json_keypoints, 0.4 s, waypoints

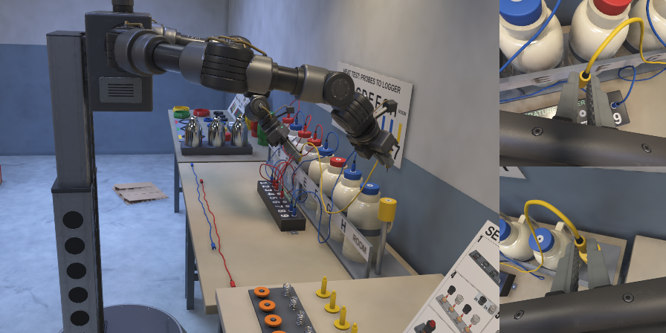R 707 -511 1108, 66 33 -67, 43 -90 -2, 11. L 620 -52 987, 66 -27 -70, -40 -92 -2, 11. Base. Camera 118 -1598 1460, 20 93 -31, 98 -20 5
{"right": {"points": [628.2, -550.4, 1189.1, 700.7, -496.7, 1108.5, 714.1, -524.6, 1107.9]}, "left": {"points": [541.1, -19.3, 1071.0, 614.2, -66.2, 986.7, 626.6, -37.9, 987.4]}, "base": [0.0, 0.0, 0.000]}

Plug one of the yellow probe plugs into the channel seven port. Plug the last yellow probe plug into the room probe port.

{"right": {"points": [646.6, -538.4, 1141.8, 723.9, -489.2, 1063.6, 732.4, -507.8, 1063.0]}, "left": {"points": [494.7, -34.7, 984.4, 574.8, -78.4, 905.8, 582.3, -59.9, 905.7]}}
